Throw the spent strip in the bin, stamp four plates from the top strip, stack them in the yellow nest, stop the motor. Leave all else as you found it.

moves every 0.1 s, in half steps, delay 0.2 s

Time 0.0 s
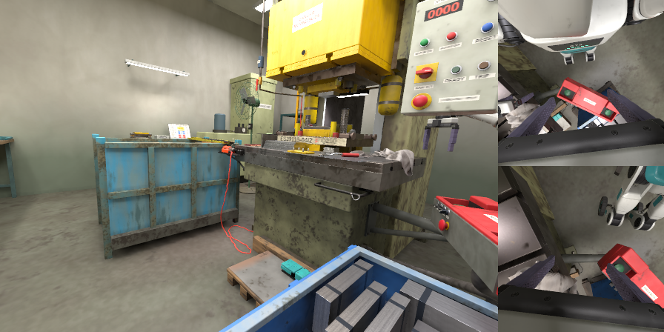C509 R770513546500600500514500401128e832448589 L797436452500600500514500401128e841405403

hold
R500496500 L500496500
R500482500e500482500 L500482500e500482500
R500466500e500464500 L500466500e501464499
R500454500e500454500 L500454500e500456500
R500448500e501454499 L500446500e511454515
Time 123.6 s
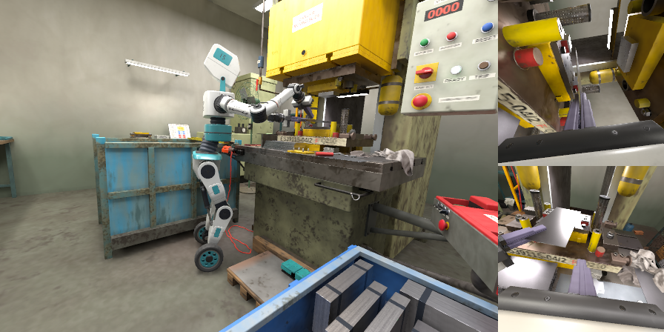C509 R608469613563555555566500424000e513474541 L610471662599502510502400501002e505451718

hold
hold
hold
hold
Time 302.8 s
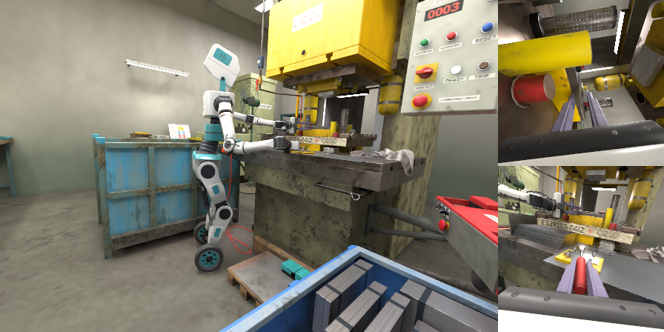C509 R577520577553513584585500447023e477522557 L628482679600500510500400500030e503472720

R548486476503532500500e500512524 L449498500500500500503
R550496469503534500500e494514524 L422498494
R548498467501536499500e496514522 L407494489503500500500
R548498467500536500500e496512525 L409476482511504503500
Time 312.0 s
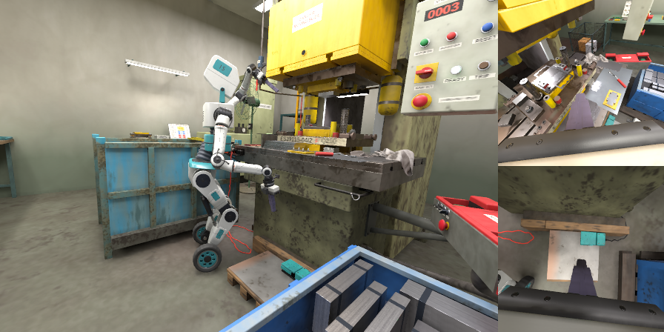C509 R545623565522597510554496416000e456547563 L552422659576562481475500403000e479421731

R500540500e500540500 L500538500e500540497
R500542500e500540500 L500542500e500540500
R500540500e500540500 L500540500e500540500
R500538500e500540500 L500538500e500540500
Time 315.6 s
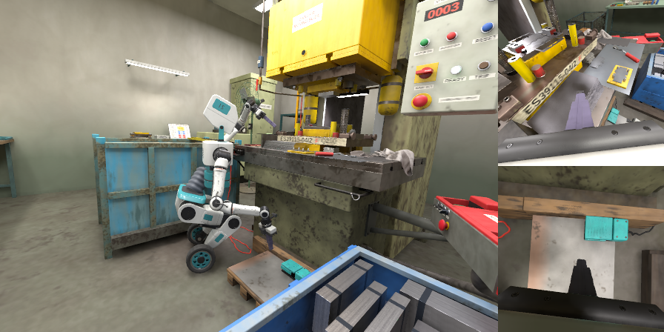C509 R545687565522597510554496416000e456612563 L552486659576562481475500403000e479486730

R521512508500502497500
R543526518502504493500
R561540526503506489500
R572546529505508488500e551504518
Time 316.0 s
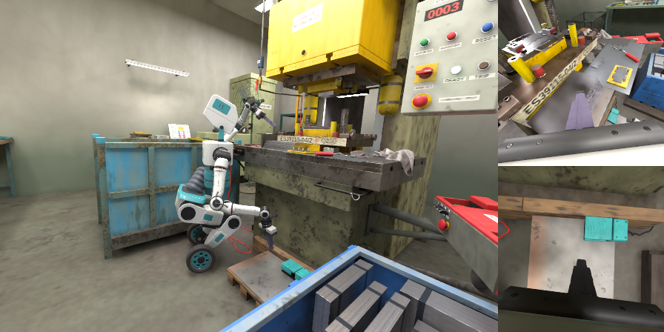C509 R547688566523597510553496416000e457613564 L552486659576562481475500403000e479486730

R579550531505510488500e560502522
R581550530504510486500
R569552529504508486500
R555554523503508489500
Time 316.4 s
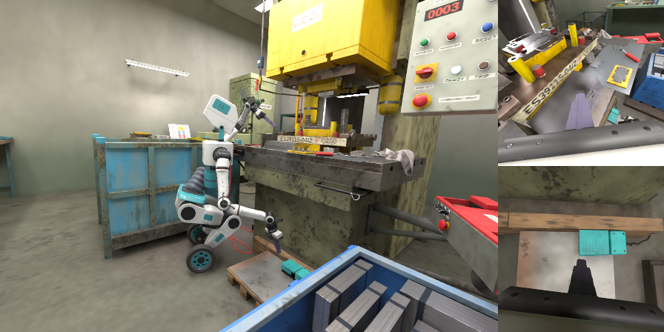C509 R562698572532594511548494412000e469614568 L552486659576562481475500403000e479486730

R533558513
R512558505
R500548500
R500538500499500499500
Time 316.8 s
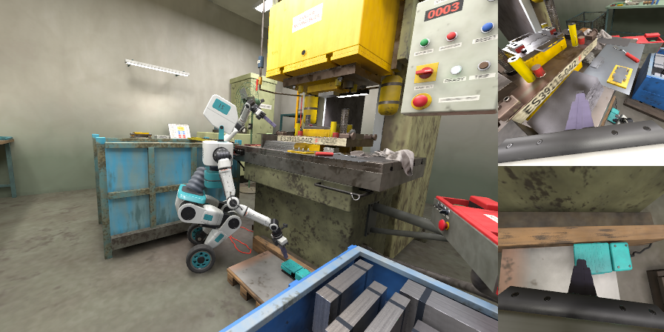C509 R574710577538592512543494410000e482613575 L552486659576562481475500403000e478486730

R500532500
R500530500
R499526499
hold
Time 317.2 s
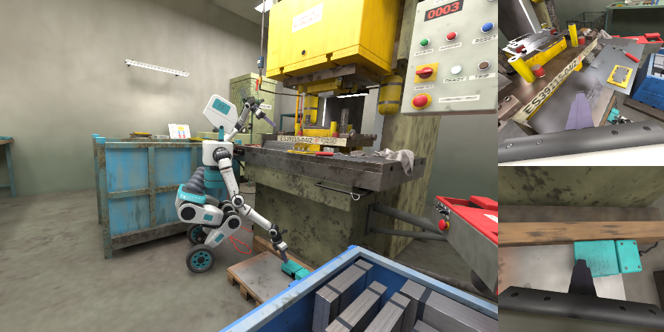C509 R574718577539591512543493410000e488611578 L552486659576562481475500403000e478486730

hold
hold
hold
R499506499
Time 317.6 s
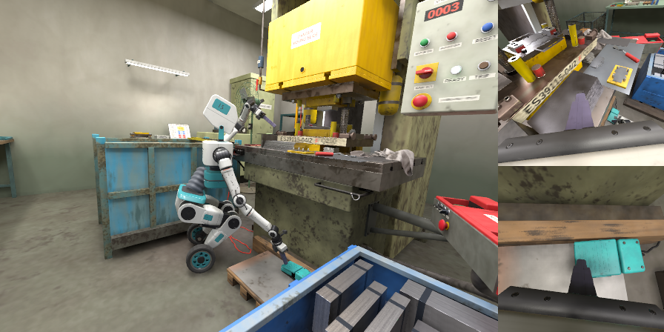C509 R574720577539591511543493410000e491611578 L552486659576562481475500403000e479486730

R500488500
R499466499
R490444495500498500500e444516483
R479428492500498503500e435514478
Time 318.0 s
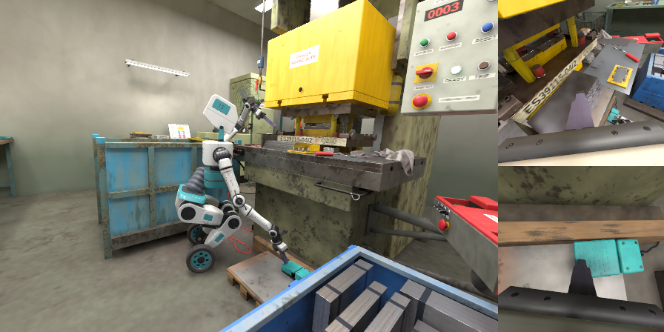C509 R574718577539591511543493410000e488611578 L552487659576562481475500403000e479486730

R460426482497496505500
R439438474495492510500
R425448470497490511500
R424450469498492513500
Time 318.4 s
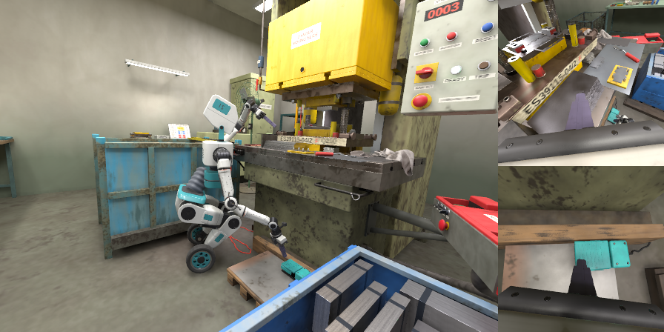C509 R570704575537592511545493411000e475614572 L552487659576562481475500403000e479486730

R425452470496492514500e445488463
R432456472495492512500e453488469
R446466479497492511500e465488473
R461476484498494507500
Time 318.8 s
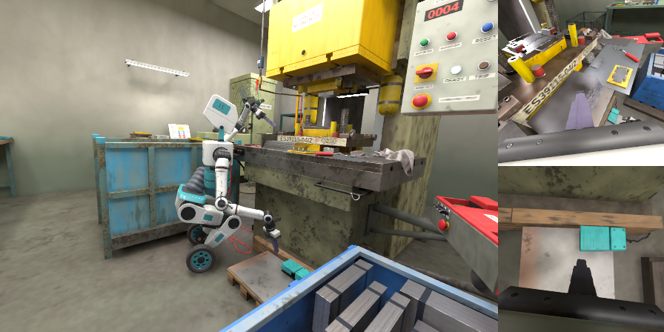C509 R554693569528595510551494414000e462613563 L552487659576562481475500403000e479486730

R479488492
hold
hold
hold
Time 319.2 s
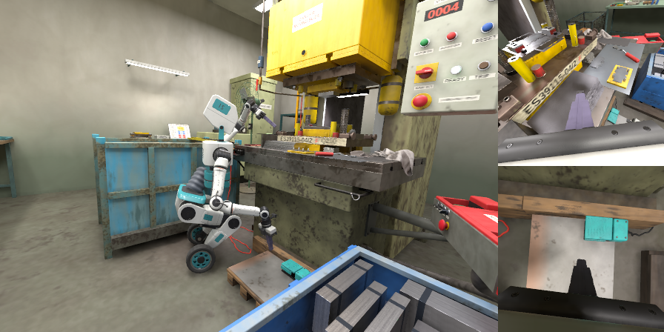C509 R545687565523597509554495416000e456611559 L552487659576562481475500403000e479486730

hold
R500498500 L500498500
R499492499e500492500 L500494500e500494500
R499486499e500484500 L500486500e501486501
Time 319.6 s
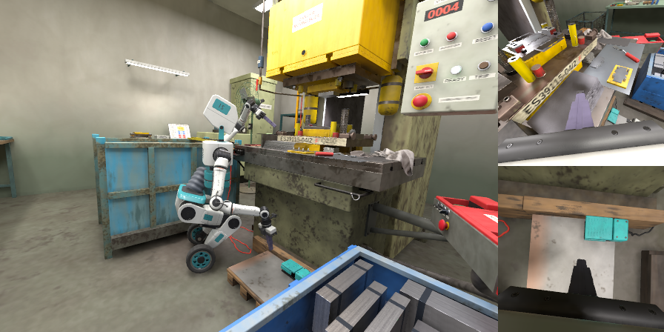C509 R545687565523597509555495416000e456611559 L552487659576562481475500403000e479486730

R499480501e501478501 L500478500e501478501
R499472501e501472501 L500472500e500470500
R500464500e503464500 L500466500e500464500
R500458500e501460499 L500458500e500460500
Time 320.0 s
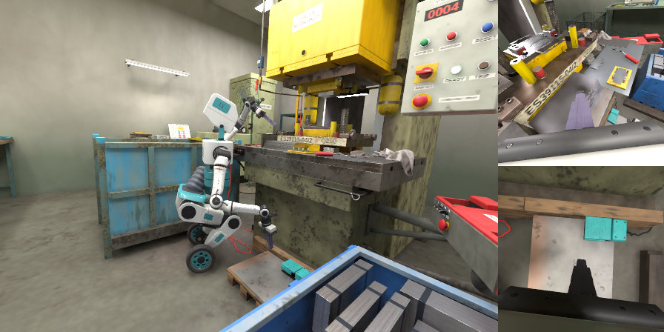C509 R545684565523597509555495416000e456608559 L552483659576562481475500403000e479483730

R500454500e500458497 L500452500e499456496
R500450500e500458497 L499450499e497456494
R500456500e501458499 L499456499e499458499
R500458500e501458499 L500458500e500458500
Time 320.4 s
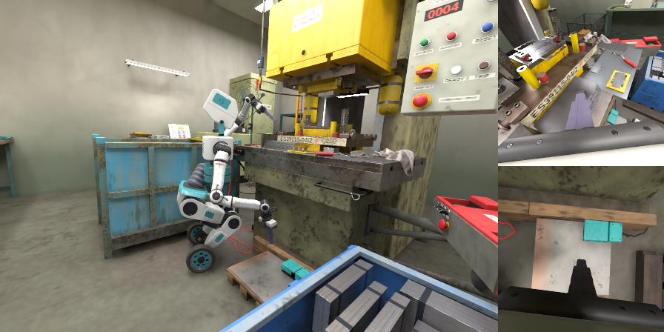C509 R545675565523597509555495416000e455599558 L552474659576562481475500403000e478475730

R500458500e503458500 L501460501e501460501
R500458500e501458501 L500460500e500460500
R501460501e501460501 L500458500e500458500
R501458501e503460500 L500456500e499458499
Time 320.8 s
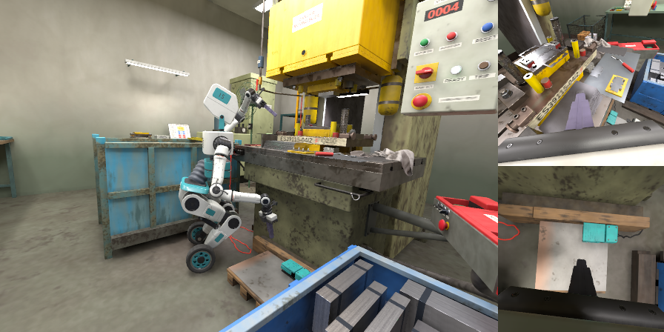C509 R545665565523597509555495416000e455590558 L552465659576562481475500403000e478465729

R500460500e501460499 L500460500e500460500
R500462500e500460500 L500464500e501460501
R500460500e500460500 L500460500e500460500
R500460500e500460500 L500458500e500460500
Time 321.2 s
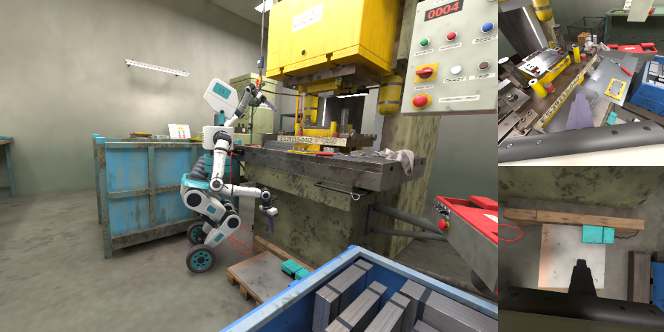C509 R545656565523597509555495416000e455581558 L552455659576562481475500403000e478456729

R500460500e501460501 L500460500e500460500
R500462500e501460501 L500462500e501460501
R500458500e501458499 L500458500e500458500
R500458500e501458499 L500458500e500458500
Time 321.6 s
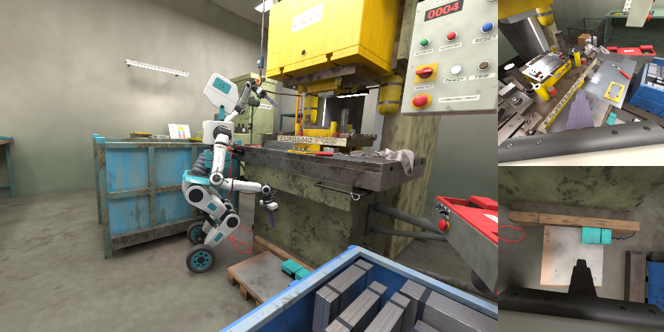C509 R545647565523597509555495416000e455572558 L552447659576562481475500403000e478447729

R500460500e501460501 L500460500e500460500
R500462500e501460501 L500462500e501460501
R500458500e500458500 L500460500e500458500
R500456500e501458499 L500456500e500458500
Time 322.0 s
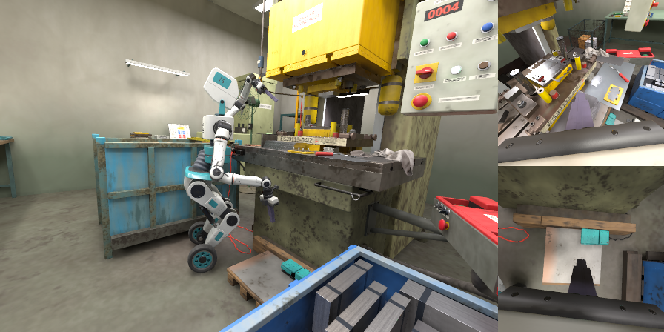C509 R545638565523597509555495416000e455563558 L552438659576562481475500403000e478438729

R500460500e500458500 L500458500e500458500
R500460500e500458500 L500460500e500458500
R499458501e500458500 L500460500e500458500
R500458500e500458500 L500458500e500458500
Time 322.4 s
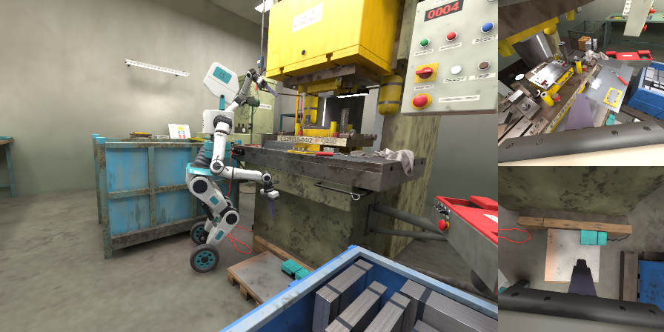C509 R545629565523597509554495416000e455554558 L552429659576562481475500403000e478429729

R500458500e503458500 L500456500e500458500
R500458500e503458500 L500456500e500458500
R500458500e500458500 L500458500e500458500
R500460500e501458501 L500460500e500458500
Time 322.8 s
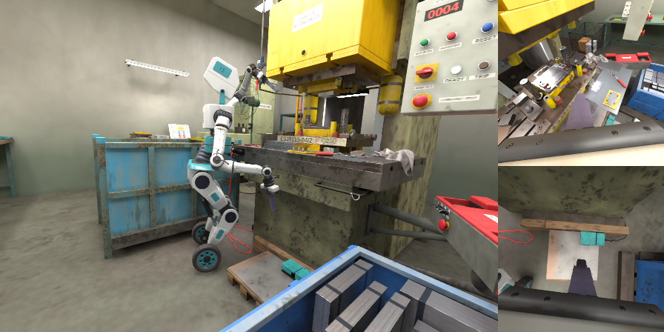C509 R545620565523597509555495416000e455545558 L552419659576562481475500403000e478420729

R500458500e500458500 L500460500e500458500
R500458500e500458500 L500458500e500458500
R499460499e501458501 L500460500e500458500
R500464500e503460503 L500464500e501460504
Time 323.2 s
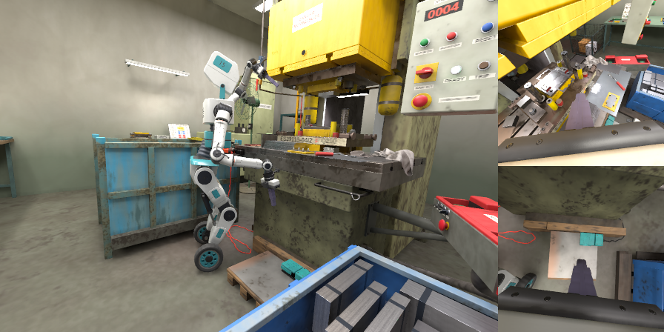C509 R545611565523597509555495416000e455535558 L552410659576562481475500403000e478411729

R500470500e503462503 L500472500e501464507
R500480500e501472501 L500478500e501474504
R500488500e501484501 L500486500e501484501
R500492500
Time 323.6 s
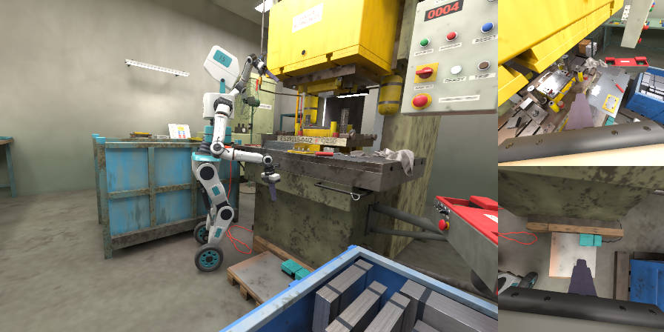C509 R545603565523597509555495416000e456527559 L552402659576562481475500403000e478402730

R500496500
hold
hold
hold
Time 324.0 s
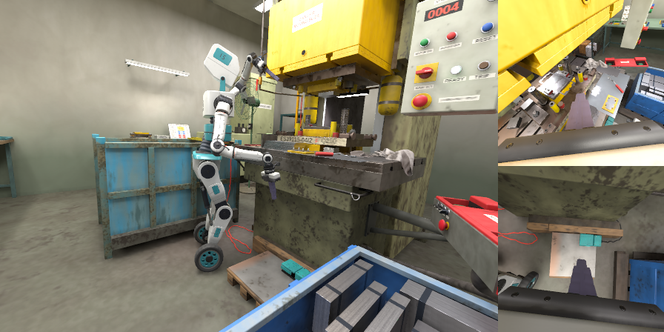C509 R545602565523597509555495416000e456525559 L552401659576562481475500403000e479400731

L500498500
R503490497501500499500
R512466495503502495500
R520440493506504489510
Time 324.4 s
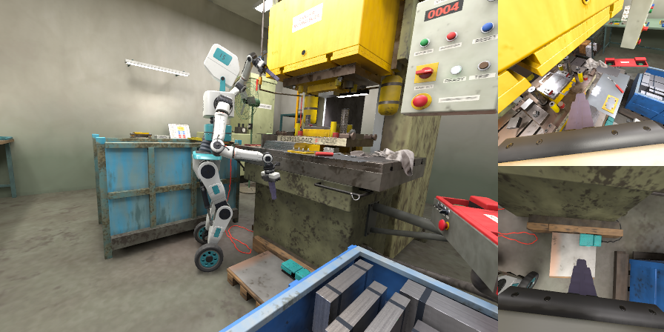C509 R545601565523597509555495416000e456525559 L552401659576562481475500403000e479400731

R529420490511504485507
R535406488512504481509e491490484
R536400486512504481500e494492487
R535400488512504481508e499492487
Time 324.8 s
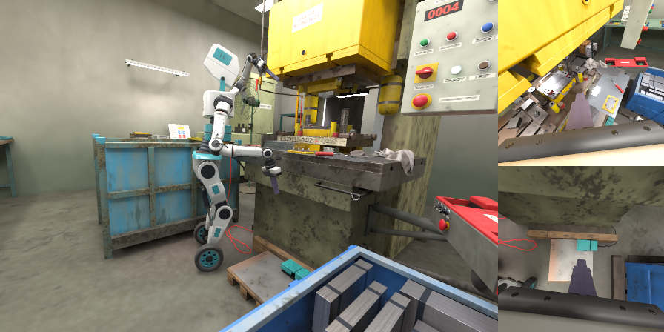C509 R549590564530594513552495415000e454523556 L552401659576562481475500403000e479400730

R537400488512504481500e502492487
R536402486512504481503e506494489
R536400486512504481500
R536398486512506481503
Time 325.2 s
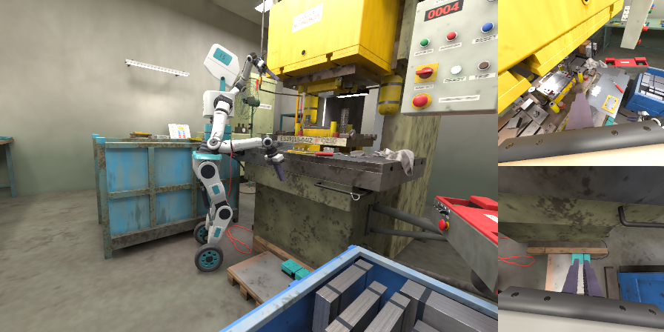C509 R557568561544587521549496413011e453521553 L552401659576562481475500403000e479400730

R536398486514506479500
R536398486513504478503
R538400485511504479500e529498496
R542402487513508478504
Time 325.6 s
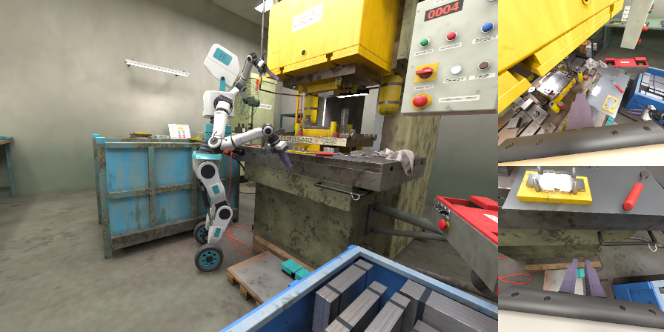C509 R565546558558577526545497411017e456519550 L552401659576562481475500403000e479400730

R552406489513510475500
R557416489511512471506
R563434492511514471500
R564454496511518471506
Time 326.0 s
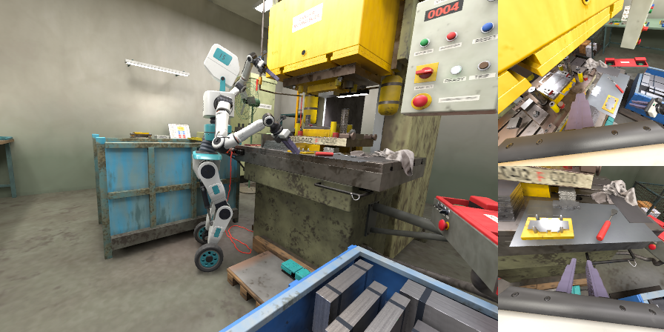C509 R574524555571564529540498408024e463519549 L552401659576562481475500403000e479400730

R567472499509520471500
R566486502507520469506e519532563
R566496502506522471500
R566504505504522472505
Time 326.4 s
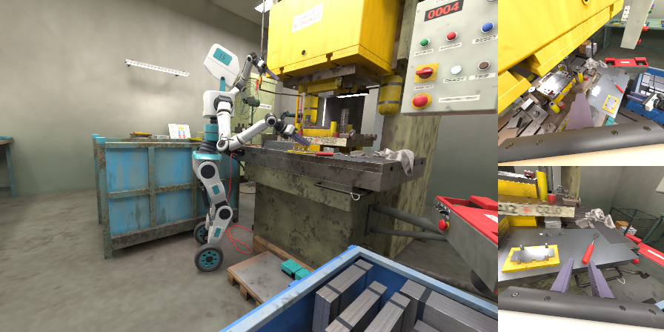C509 R588513554586545524527498404036e468522555 L552401659576562481475500403000e479400730

R565506503504522472500
R556506503506520476500
R542506502504516480500
R528504502502510487500
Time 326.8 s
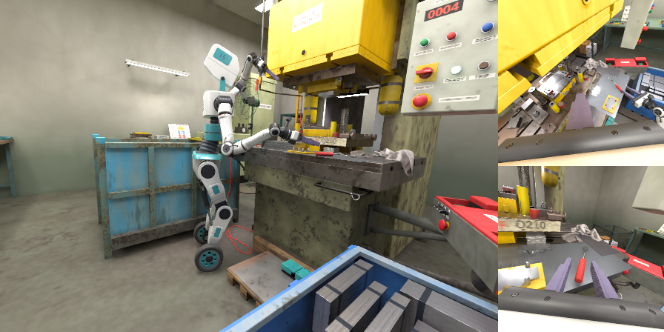C509 R603513554596524511512499401047e473528570 L552401659576562481475500403000e479400730

hold
R503500500500502497503
hold
hold
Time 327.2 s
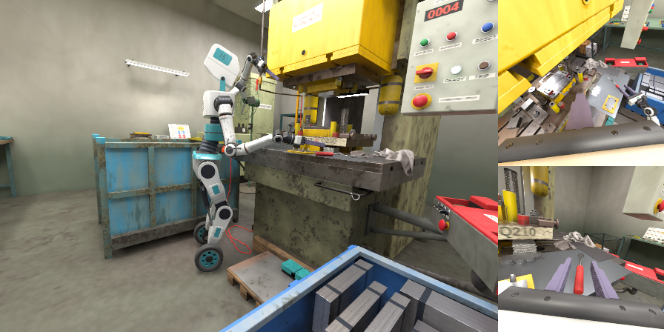C509 R609514555599515504504500400047e476529576 L552401659576562481475500403000e479400730

hold
hold
hold
hold
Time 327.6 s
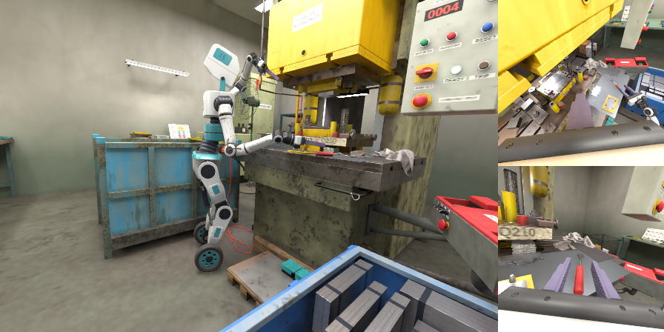C509 R609514555599514503503500400050e476529577 L552401659576562481475500403000e479400730

hold
R515520502
R531538502
R538546503500498500500
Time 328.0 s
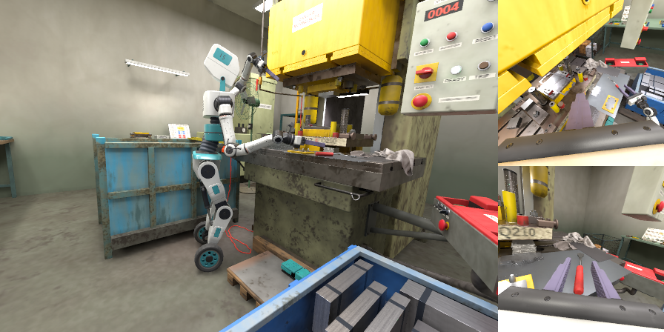C509 R609514555599514503503500400050e476529577 L552401659576562481475500403000e479400730

R537544502500498500494
R531538502
R523526501
R511514501
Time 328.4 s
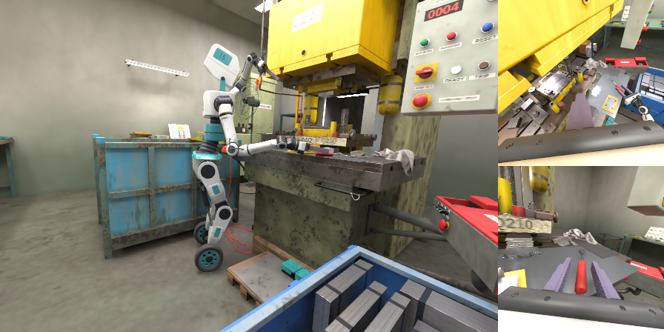C509 R617523555599514504504500400050e480528575 L552401659576562481475500403000e479400730

hold
hold
R500500500501500501460
R500500500501500501460
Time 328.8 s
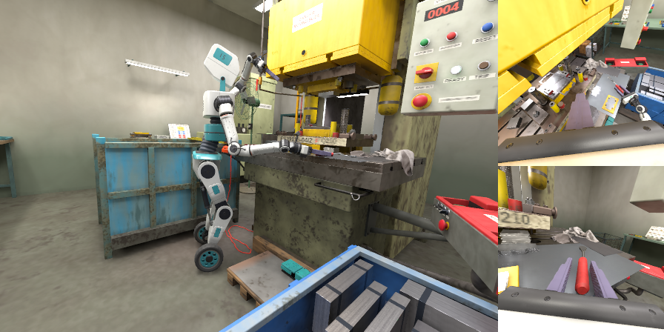C509 R620526555599514504504500400044e482527574 L552401659576562481475500403000e479400730

R500500500500500500475
hold
hold
hold
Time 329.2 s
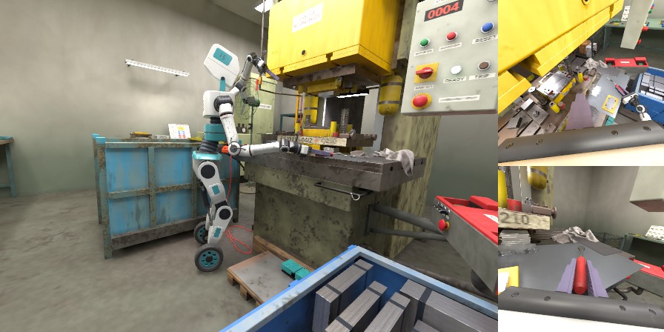C509 R620526555599514504504500400023e482527574 L552401659576562481475500403000e479400730

hold
hold
hold
hold
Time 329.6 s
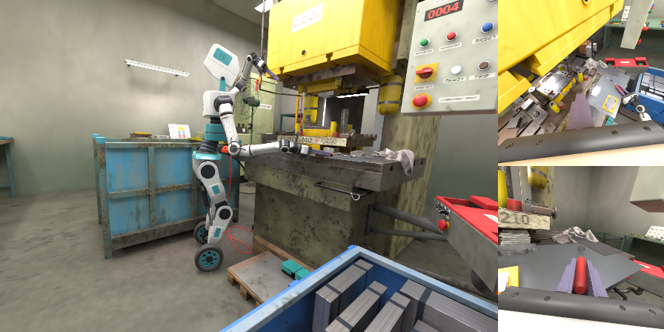C509 R620526555599514504504500400023e482527574 L552401659576562481475500403000e479400730

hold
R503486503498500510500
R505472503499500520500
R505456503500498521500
